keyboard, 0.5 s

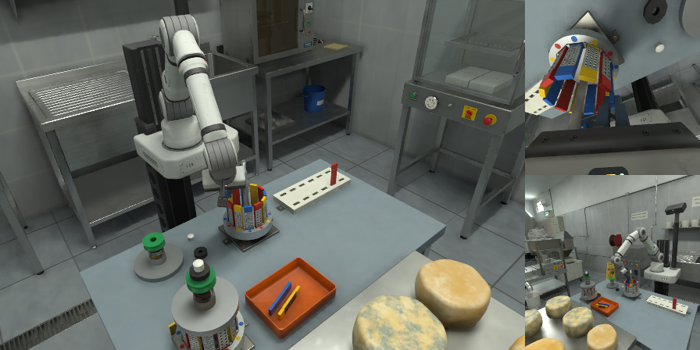R -128 624 874, -6 86 50, -99 1 -13, 7. Base. Camera 777, -2 54 84, 100 4 0

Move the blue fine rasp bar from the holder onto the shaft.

> d1 f13 x7
